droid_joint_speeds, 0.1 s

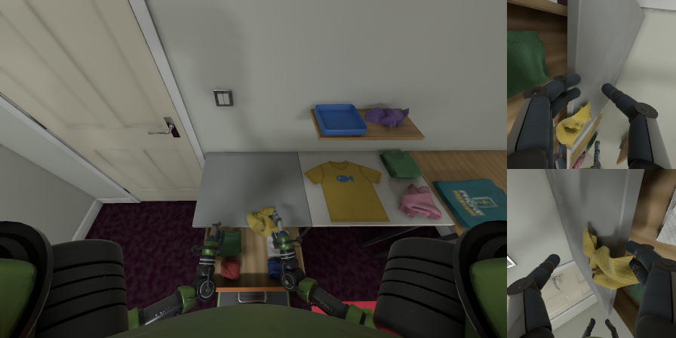R joints -53 -37 98 -129 -58 -39, 356 -103 849, 86 22 -47, -47 -1 -88, 95, tips 0 -56 146, 12 56 147, -12 56 147. L joints -61 -45 106 -112 -66 -47, 326 157 859, 82 -13 -55, 56 8 82, 30, tips 0 24 146, 12 -24 147, -12 -23 147. Torso joints 670. Base. Head 0 55. Camera 102 0 1666, 57 0 -82, 0 -100 0

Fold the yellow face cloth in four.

[-0.22, -0.02, -0.02, 0.12, -0.22, -0.04, 0.24, 0.000, 0.000, 0.000, 0.000, 0.000, 0.000, 0.000, 0.000, 0.000, 0.00, 0.00, 0.00, 0.00, 0.00, 0.00, 0.76, 0.000, 0.000, 0.000, 0.000, 0.000, 0.000, 0.000, 0.000, 0.000, 0.000, 0.000, 0.000, 0.00, 0.00, 0.00]
